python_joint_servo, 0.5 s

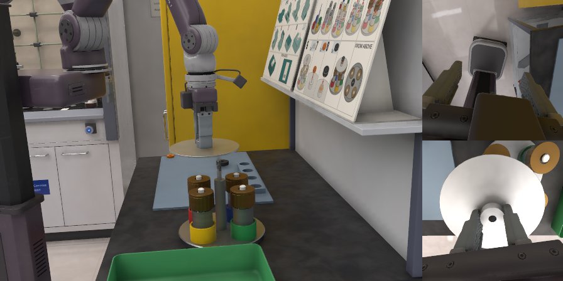R joints 112 38 17 97 0 28 128, -88 -565 210, 1 1 -100, -86 -50 -1, 35. L joints -27 33 19 98 0 30 27, 413 4 231, 0 0 -100, 0 -100 0, 94. Torso joints 897. Base. Camera -1024 -873 442, 93 29 -23, 29 -96 -4
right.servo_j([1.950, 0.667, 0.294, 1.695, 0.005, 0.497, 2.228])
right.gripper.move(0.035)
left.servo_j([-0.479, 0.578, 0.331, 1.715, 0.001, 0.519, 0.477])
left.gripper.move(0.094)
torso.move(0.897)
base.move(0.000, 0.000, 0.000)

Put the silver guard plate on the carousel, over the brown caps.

right.servo_j([1.994, 0.832, 0.217, 1.465, 0.002, 0.631, 2.187])
right.gripper.move(0.000)
left.servo_j([-0.477, 0.577, 0.332, 1.716, 0.002, 0.518, 0.475])
